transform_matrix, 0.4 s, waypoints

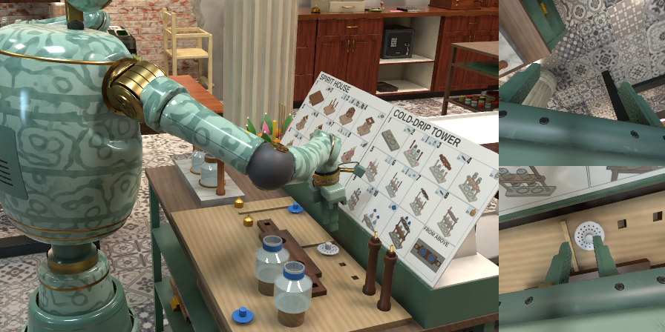R 451 -472 858, 16 -7 -99, -46 -89 -1, 31. L 375 397 1064, 0 0 -100, -43 90 0, 110. Base. Camera -643 -1175 1520, 69 62 -37, 67 -74 2
right matrix: 0.873 -0.462 0.157 0.451 -0.457 -0.887 -0.071 -0.472 0.172 -0.010 -0.985 0.858; gripper: 0.031
left matrix: -0.904 -0.427 0.001 0.375 -0.427 0.904 -0.001 0.397 -0.001 -0.002 -1.000 1.064; gripper: 0.110
base: 0.000 0.000 0.000

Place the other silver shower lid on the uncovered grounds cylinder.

right matrix: 0.872 -0.463 0.158 0.439 -0.457 -0.886 -0.074 -0.481 0.174 -0.008 -0.985 0.835
left matrix: -0.904 -0.427 0.001 0.375 -0.427 0.904 -0.001 0.397 -0.001 -0.001 -1.000 1.064
